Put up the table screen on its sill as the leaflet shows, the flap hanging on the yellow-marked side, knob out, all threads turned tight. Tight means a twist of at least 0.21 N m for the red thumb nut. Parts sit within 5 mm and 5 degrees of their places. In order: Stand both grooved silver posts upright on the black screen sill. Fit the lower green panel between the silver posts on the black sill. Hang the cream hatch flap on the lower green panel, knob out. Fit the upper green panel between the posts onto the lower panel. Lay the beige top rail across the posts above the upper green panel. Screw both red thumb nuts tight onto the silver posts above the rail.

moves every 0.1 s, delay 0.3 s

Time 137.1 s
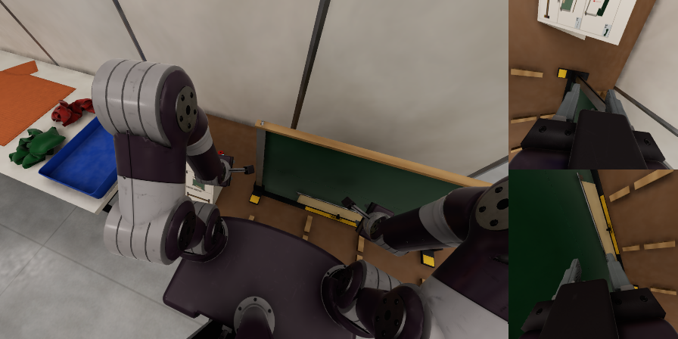C560 R586658301528585544455552428049e560541261 L474657345508585553514447583050e466541298

B508573499
B508573500
B507571500
B507569500
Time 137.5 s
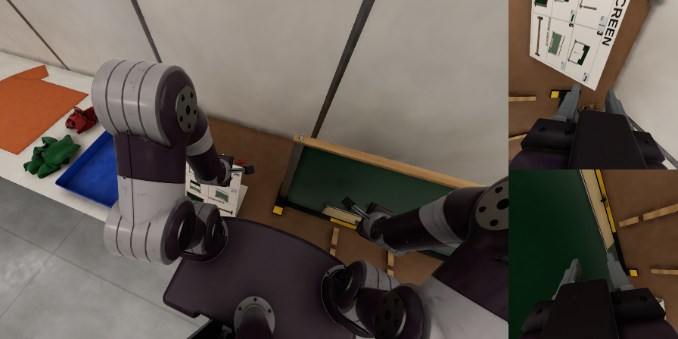C560 R586658301528585544455552428049e561541261 L474657345508585553514447583050e467541298

B507567499
B507564499
B506560500
B506556500
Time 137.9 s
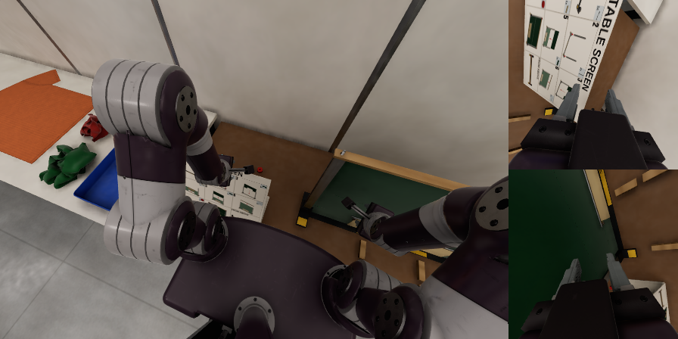C560 R586658301528585544455552428049e561541261 L474657345509585553514447583050e467541298

B506552500
B505547500
B504542499
B504537499
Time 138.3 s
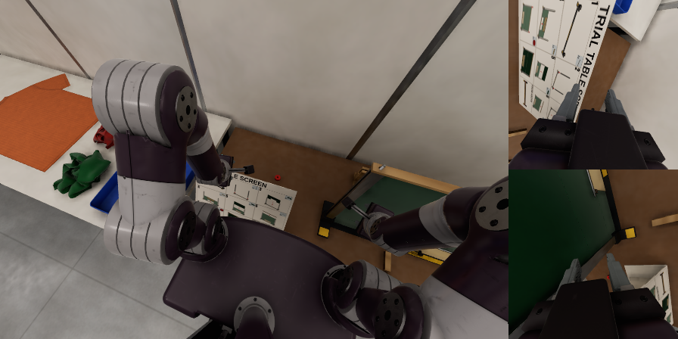C560 R586658301529585544455552428049e561541261 L474657345509585553514447584050e467541298

B503531500
B503524500
B502518500
B501512500
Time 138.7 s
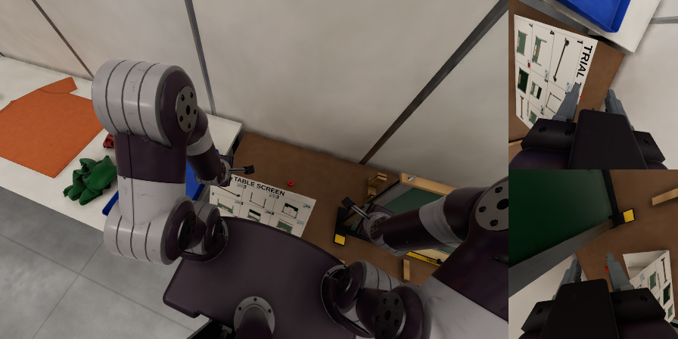C560 R586658301529585544455552428049e561541261 L474657345509585552514447584050e467541298

hold
hold
hold
hold
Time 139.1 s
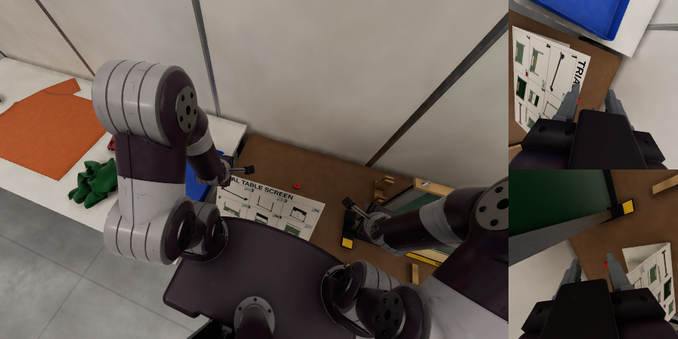C560 R586658301529585544455552428049e561541261 L474657345509585552514447584050e467541298

hold
hold
L504501504497502501500
L510502510494505502500
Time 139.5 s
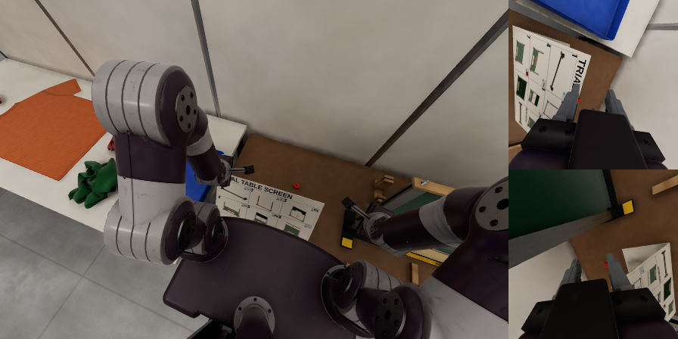C560 R586658301528585544455552428049e560541261 L474657345508585553514447583050e466541298

L519504519489509504500
L524505525485511506500
L520504521487510505500
L513503513492507503500
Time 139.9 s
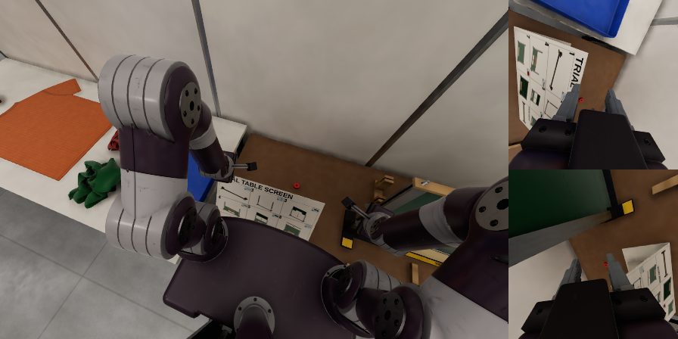C560 R586658301528585544455552428049e561541262 L478658350509589544522455587050e469541303

L508503508495505502500
L508501507495504502500
L509501508495504502500
L510504507496504501500
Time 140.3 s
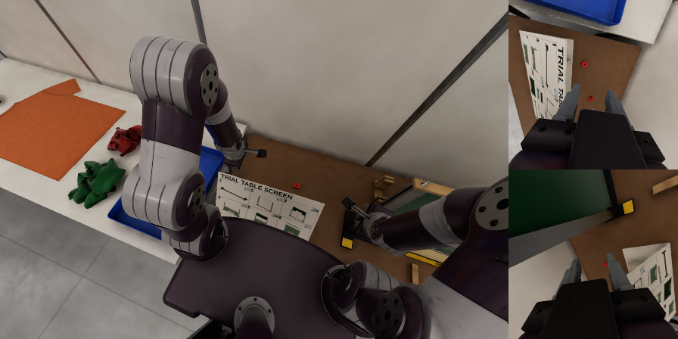C560 R586658301528585544455552428049e560541261 L484661356508595529534470589050e473542313

L510506508496504502500
L510514511493508504500
L511525514490511505500
L510536513491513504500
